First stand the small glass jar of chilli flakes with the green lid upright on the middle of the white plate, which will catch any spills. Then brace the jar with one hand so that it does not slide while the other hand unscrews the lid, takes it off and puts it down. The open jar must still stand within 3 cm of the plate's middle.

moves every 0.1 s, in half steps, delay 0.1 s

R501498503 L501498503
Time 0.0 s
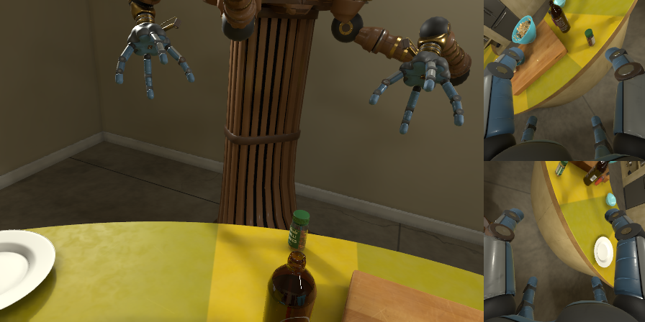C527 R442574526527573438410497457196t500390679i609500679m500609679r391500679e492485505 L624573482467565432407492537196t500610679i610500679m500390679r390500679e713568599

R493502485500504500500
R480506456498508499500
R470510431497512501500
R463512416497516501500e547516490 L499500502
R461514409496518500500e547512490
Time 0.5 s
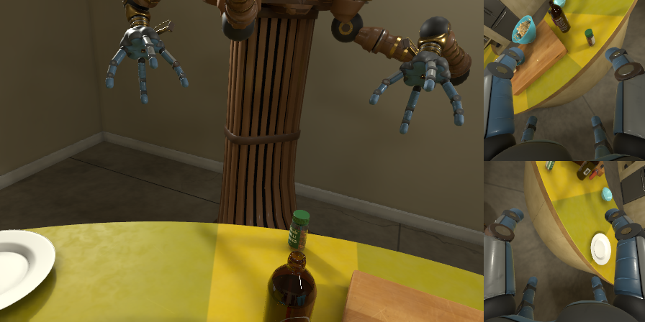C527 R437576514523573436407497463196t500390679i609500679m500609679r391500679e497487503 L624573482467566432407492537196t500610679i610500679m500390679r390500679e713568599

R460512406495520502500e541516492
R458512407495520502500e540518491
R458514406495520502500e541546481
R458514406495520502500e541560477
R461514404493520502500
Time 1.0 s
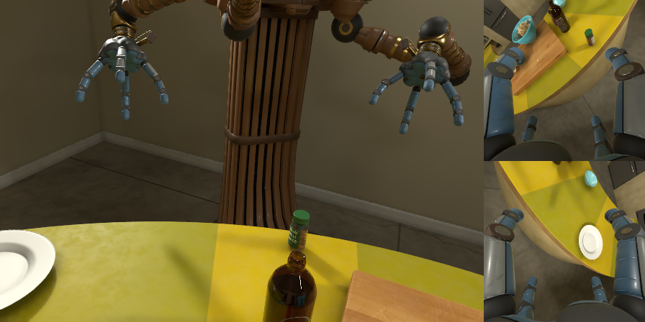C527 R425580487512571431402496479196t500390679i609500679m500609679r391500679e505494500 L624573482467566432407492537196t500610679i610500679m500390679r390500679e713568599

R459512404493520502500
R458512407493520502500
R460512408493520502500e523558483
R458512406491518501500e521558482
R460514402491518501500e512538490
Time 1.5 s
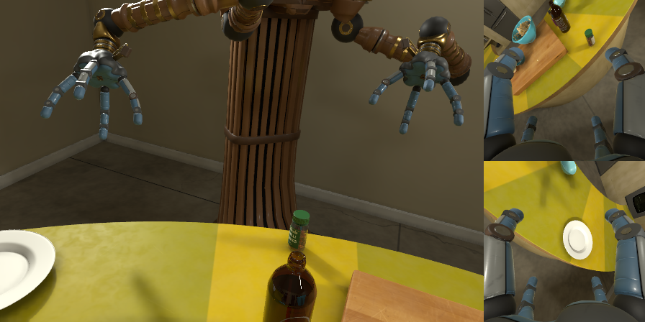C527 R415584463502568427400497495196t500390679i609500679m500609679r391500679e510505496 L624573482467566432407492537196t500610679i610500679m500390679r390500679e713568599

R458514406491520501500e505528493
R460512406491520501500e505528493
R460512406491518501500e498528493
R460514406491518501500e492530493
R458516407491518501500e490534492
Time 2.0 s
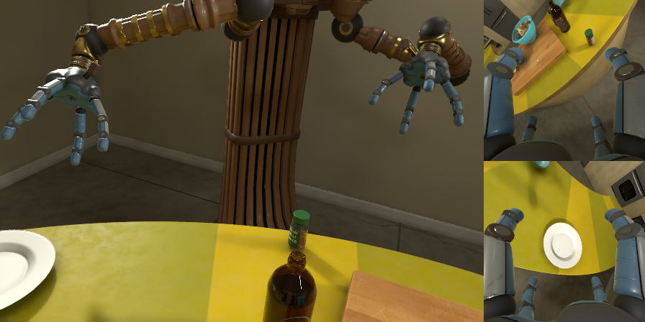C527 R402589433489563423401498513196t500390679i609500679m500609679r391500679e509513494 L624573482467566432407492537196t500610679i610500679m500390679r390500679e713568599

R460520408491518501500e486536493
R463528409491518501500e484546492
R466538415493516502500e478552492
R468544420495510502500e464552493
R473548430495506502500
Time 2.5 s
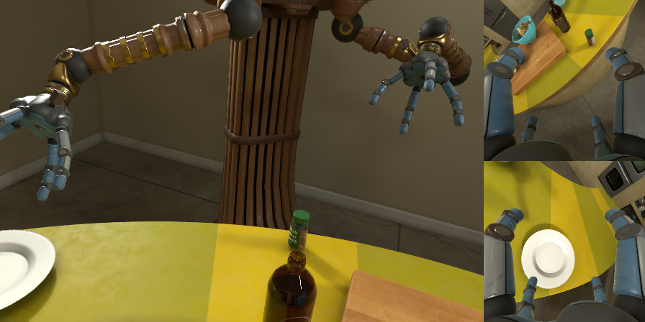C527 R391598407479559422404500527196t500390679i609500679m500609679r391500679e502523492 L624573482467566432407492537196t500610679i610500679m500390679r390500679e713568600

R477550442
R483546453
R490542464
R493528478
hold
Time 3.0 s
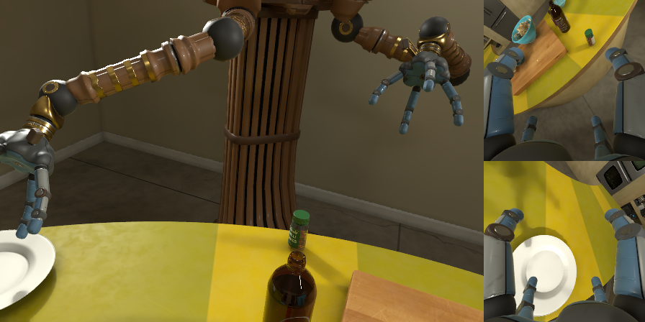C527 R386611392477558422404500528196t500390679i609500679m500609679r391500679e492536491 L624573482467566432407492537196t500610679i610500679m500390679r390500679e713568600

hold
hold
hold
hold
hold
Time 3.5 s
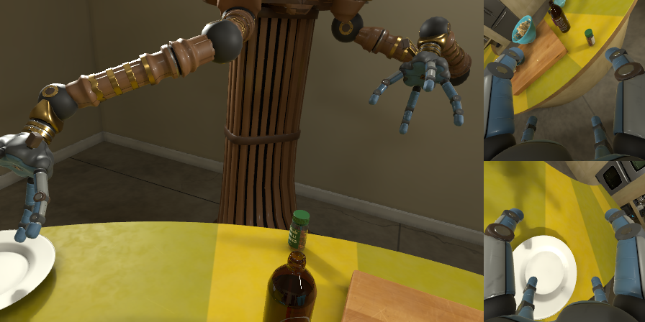C527 R386611392477557421404500529196t500390679i609500679m500609679r391500679e491538491 L624573482467566432407492537196t500610679i610500679m500390679r390500679e713568600

R500496504
hold
R502494505
hold
hold
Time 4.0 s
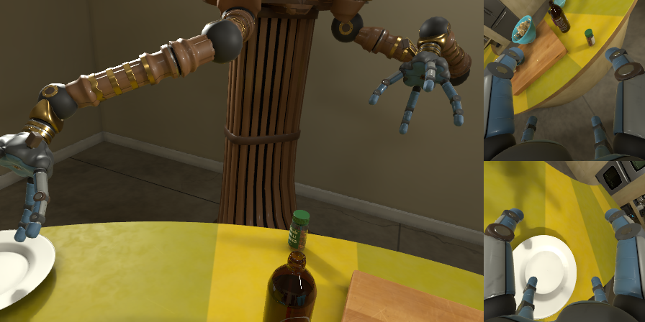C527 R386611392477557421404500529196t500390679i609500679m500609679r391500679e491538491 L624573482467566432407492537196t500610679i610500679m500390679r390500679e713568600

R496514492e480508501
R494532483e471526502
R494542481e475538504
R497542484
R496534488500500500500
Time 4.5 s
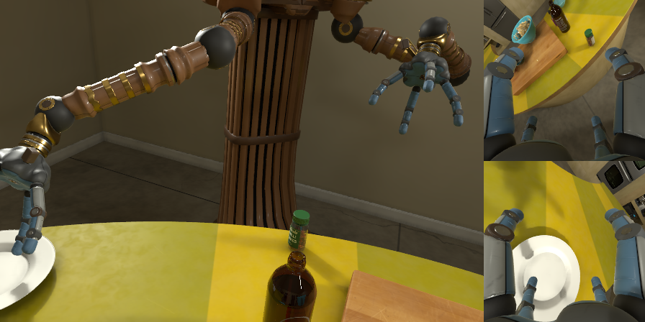C527 R385619388477557422404500529196t500390679i609500679m500609679r391500679e487542492 L624573482467566432407492537196t500610679i610500679m500390679r390500679e713568599

R500532496
R500524500
R503518503
R515508506
R529500509 L501498503
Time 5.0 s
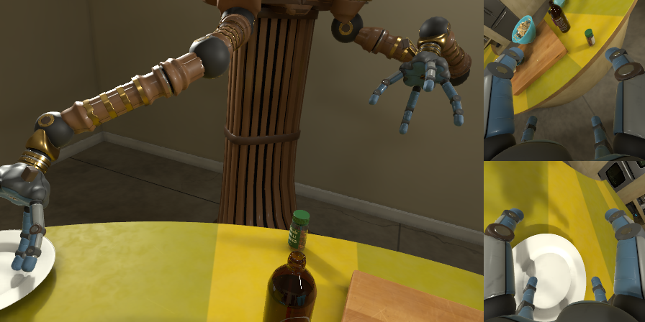C527 R384627387477558422404500529196t500390679i609500679m500609679r391500679e484548493 L624573482467566432407492537196t500610679i610500679m500390679r390500679e713568600

R546496513e545490493
R561494519e560484493
R570496520e570490494
R575502522r496497499e573492497
R578502520r495497498e573490499
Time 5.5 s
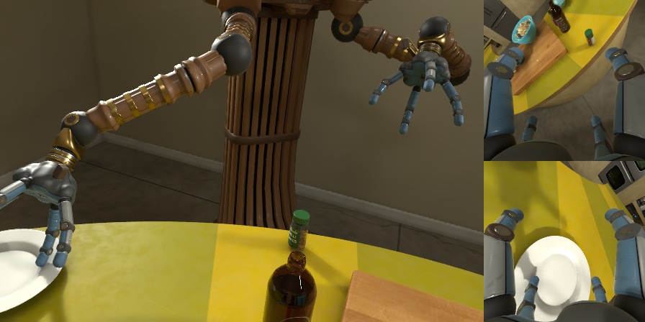C527 R399627390476557421404499528196t500390679i609500679m500609679r395503681e498546491 L624573482467566432407492537196t500610679i610500679m500390679r390500679e713568600

R578502520r492495497
R577504522r490494496
R578502520r486493495
R578502519r485493495e569490509
R578504520r484494494e566488512
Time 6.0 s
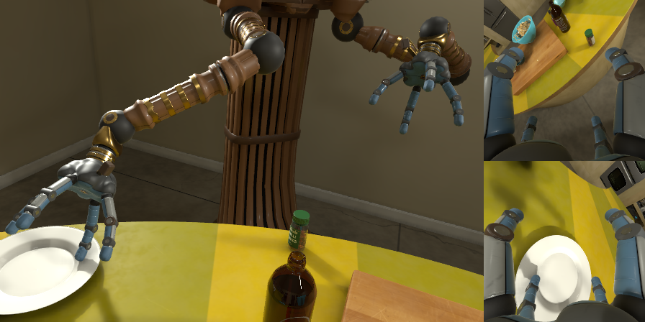C527 R419626396476557422404499528196t500390679i609500679m500609679r397502681e519543492 L624573482467566432407492537196t500610679i610500679m500390679r390500679e713568600

R578504520r486495494e565494514
R578502520r485495494e566492518
R575506522r487496495e566496518
R577504518499500497500r486495494e566496523
R578508520e564496524
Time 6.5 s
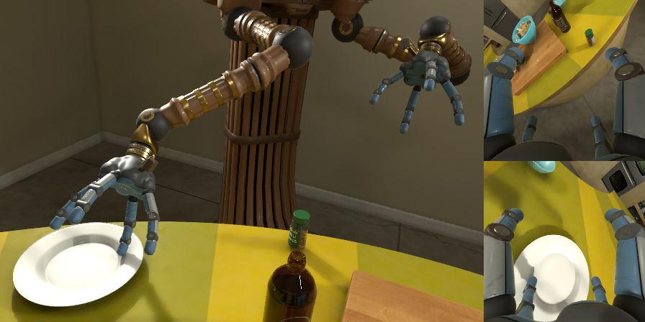C527 R439626401476557422404499528196t500390679i609500679m500609679r392500680e538540496 L624573482467566432407492537196t500610679i610500679m500390679r390500679e713568599

R578504519r486495493e561496525
R575506522r487495494e562498527
R577506522e564496530
R578504520e559496531
R577504518e560494535
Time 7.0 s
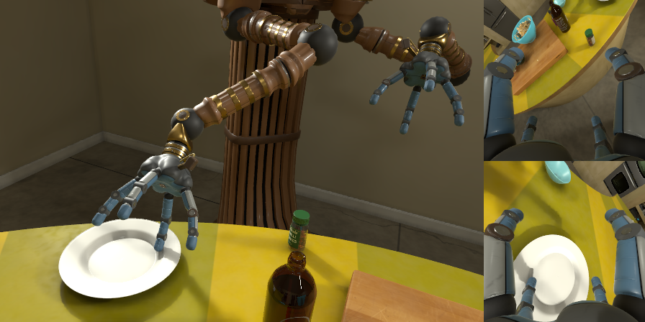C527 R459626406477558422404499528196t500390679i609500679m500609679r388499678e555538504 L625573482467566432407492537196t500610679i610500679m500390679r390500679e713568599

R574504519e557496536
R576504520r492497496e556492538
R576504520r492497497e554496539
R576504520e553496541
R573506521r493497498e545496538
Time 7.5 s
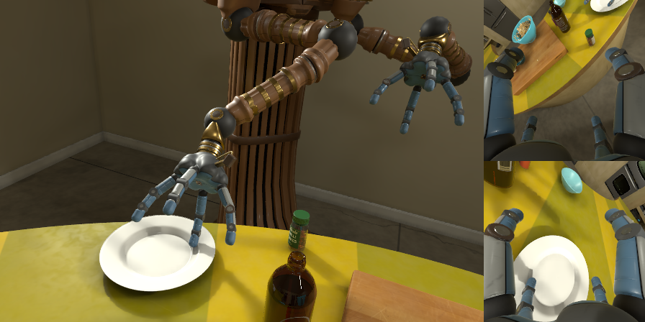C527 R479626412477558422404499528196t500390679i609500679m500609679r388499678e571535514 L625573482467566432407492537196t500610679i610500679m500390679r390500679e713568599

R568502517r492497497e542492537
R560504516r494497497
R551504513
R541506511
R531504507
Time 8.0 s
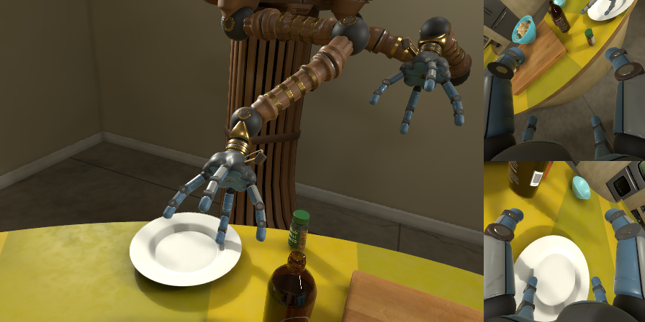C527 R495626416476557422404499528196t500390679i609500679m500609679r390500679e583533525 L625573482467565432407492537196t500610679i610500679m500390679r390500679e713568600

R518504504r492496496
hold
hold
R499478502t500503500i497500500m500497500r499499499 L482504497504494512500t500497500i497500500m500503500r503500500
R499454504501498498500t500509500i492500500m500492500r508500500 L470508495508486524500t500492500i491500500m500509500r509500500
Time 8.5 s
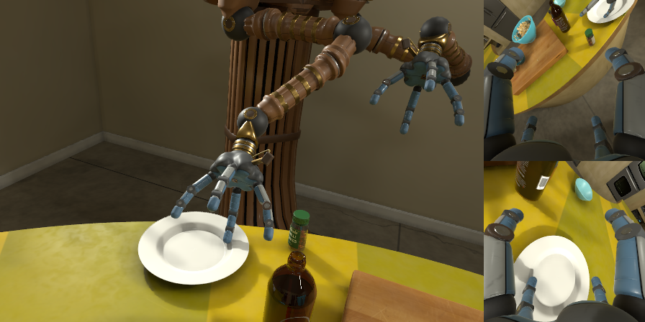C527 R498626417477558422404499528196t500390679i609500679m500609679r389499678e585533528 L625573482467565432407491536196t500610679i610500679m500390679r390500679e713568600

R499444508503488499500t500512500i488500500m500488500r515502502 L466510494508484529500t500488500i488500500m500512500r512500500
R501448513507478498500t500510500i489500500m500489500r515502501e477434487 L464508493510484531500t500489500i489500500m500511500r511500500
R506456519509472499500t500508500i489500500m500489500r513501501e468438482 L464510493510484531500t500492500i489500500m500511500r511500500
R510464525509466499500t500505500i489500500m500489500r512500500 L464512493510484529500t500495500i489500500m500511500r511500500
R516474532509464499500t500504500i489500500m500489500r512500500 L462512492512484530500t500495500i489500500m500511500r511500500
